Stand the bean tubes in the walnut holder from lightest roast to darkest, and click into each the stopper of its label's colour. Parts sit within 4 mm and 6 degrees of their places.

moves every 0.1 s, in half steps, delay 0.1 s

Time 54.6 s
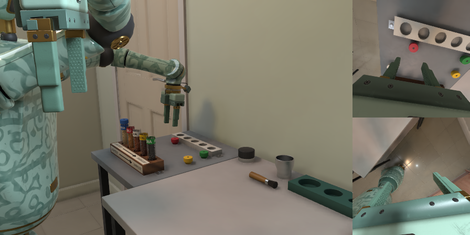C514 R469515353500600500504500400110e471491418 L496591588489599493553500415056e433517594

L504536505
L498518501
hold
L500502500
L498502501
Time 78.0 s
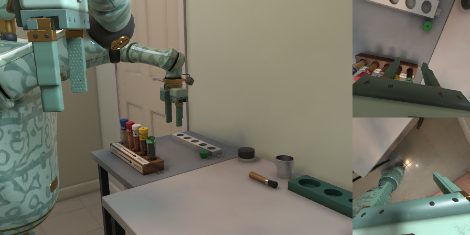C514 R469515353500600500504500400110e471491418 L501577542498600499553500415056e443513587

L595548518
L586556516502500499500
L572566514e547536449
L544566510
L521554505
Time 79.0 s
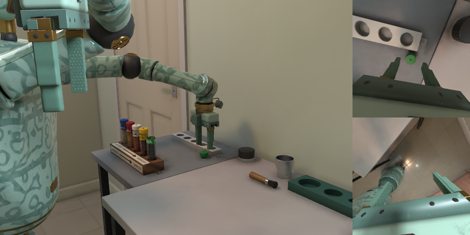C514 R469515353500600500504500400110e471491418 L525600546498600499553501415056e460526570

hold
L500508500
L498518501
L498530501
L497538502
L498530501500498497500
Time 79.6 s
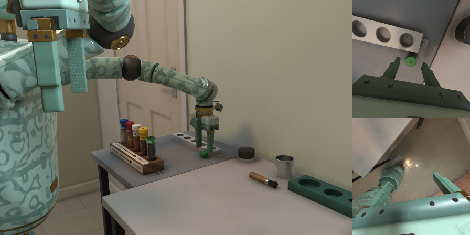C514 R469515353500600500504500400110e471491418 L525604547498600499553500415056e461528570

L498516501500500497465
L497506500
L497502500500500500500
hold
hold
L500494500
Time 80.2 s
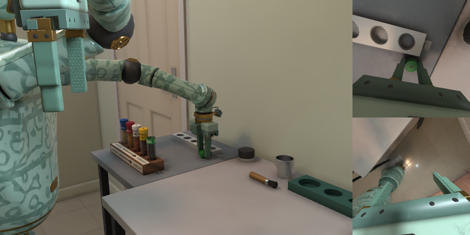C514 R469515353500600500504500400110e471491418 L525608547499600499553500415031e460531570

L500482500
L497456500
L490432497
L473416487
L453412477e474442532
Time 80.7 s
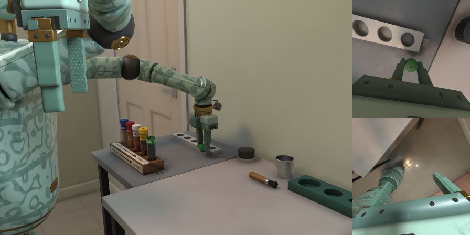C514 R469515353500600500504500400110e471491418 L524600546499600499553500415031e459526572

L435420468
L421430463
L416438460
L415440458
L411446456
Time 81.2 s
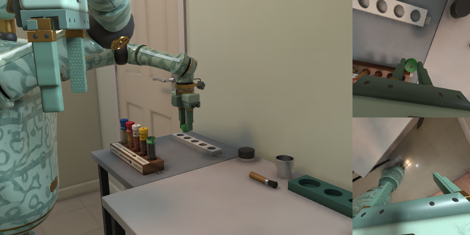C514 R469515353500600500504500400110e471491418 L507579538500600500553500415031e450513581

L408454456
L409474457498500504500
L417496461
L442518471
L468532484
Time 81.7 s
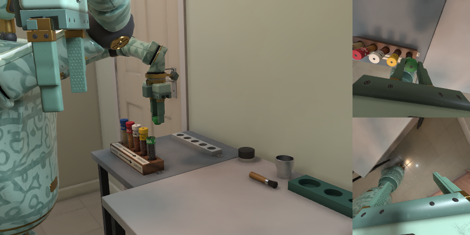C514 R469515353500600500504500400110e471491418 L483570527499600499553500415031e443506586

L485528493
L494516499
L500506500
L499504498
hold
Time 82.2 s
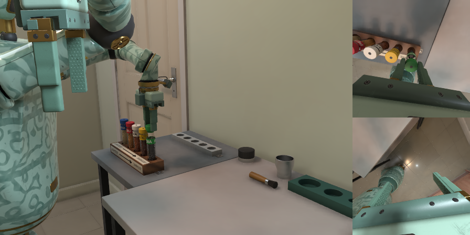C514 R469515353500600500504500400110e471491418 L479575525498600499553500415031e443509586

hold
hold
L500502500
L500508500
L498520501
L498530501
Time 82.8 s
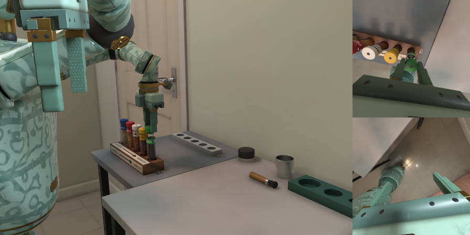C514 R469515353500600500504500400110e471491418 L479577525498600499553500415031e443509586

L499534498
L499528498
L497530502
hold
L498526501
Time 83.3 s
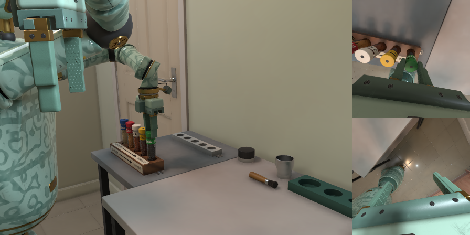C514 R469515353501600500504500400110e471491418 L479581524499600499553500415031e444512586

L497520502
L497508502
L497496502
L497490502
L496486501
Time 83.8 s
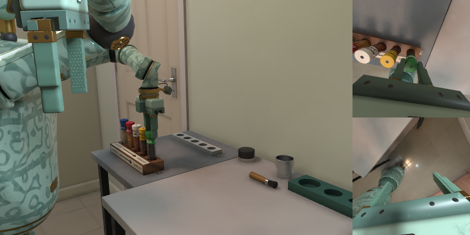C514 R469515353500600500504500400110e471492418 L479581525499600499553499415031e444512586

hold
L497496500
hold
hold
L497504502
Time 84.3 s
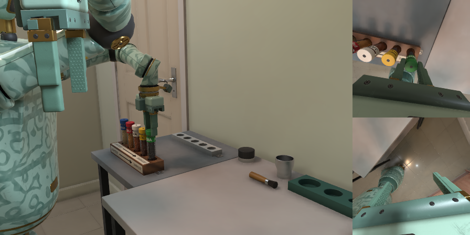C514 R469515353500600500504500400110e471491418 L479579524499600499553499415031e443511586

L497510502
L497510500
L497508500501500502513
hold
L498498501
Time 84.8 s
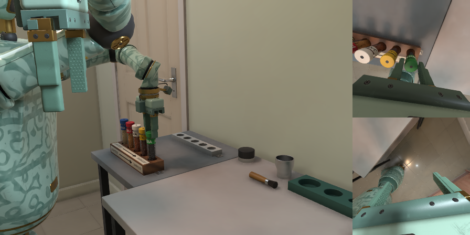C514 R469515353500600500504500400110e471491418 L479581524499600499553499415044e444512586

L498488501
L500480500
L503466500
L509452499
L526436498
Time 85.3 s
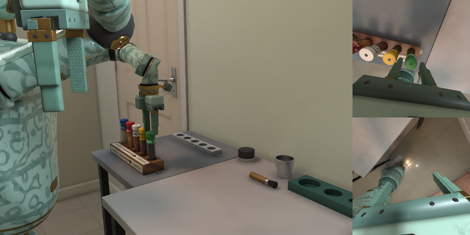C514 R469515353500600500504500400110e471491418 L479577525498600499553500415044e443510586

L543426501501500502536
L547428500
L542440499
L526460501
L513480501
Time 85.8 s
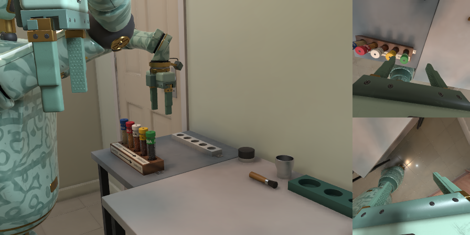C514 R469515353500600500504500400110e471491418 L489559525498600499553501415080e446501582

L506492501
hold
hold
hold
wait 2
L497502500
